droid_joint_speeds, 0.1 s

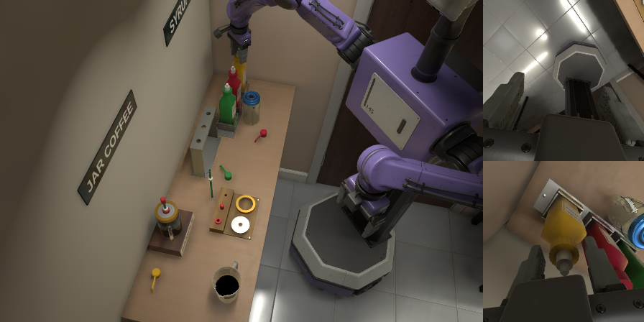R joints 136 21 -59 101 55 -54 99, 290 -629 209, 1 0 -100, -11 99 0, 51. L joints 157 51 44 117 96 103 -164, 409 223 410, 0 0 -100, 0 -100 0, 94. Torso joints 820. Base. Camera 872 484 1280, -27 -50 -82, -89 46 1

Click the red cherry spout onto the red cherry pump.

[0.27, -0.25, -0.16, 0.04, -0.14, -0.33, 0.20, 0.45, 0.01, 0.01, 0.00, 0.00, 0.00, 0.00, -0.01, 0.00, -0.001, 0.000, 0.000, 0.00]
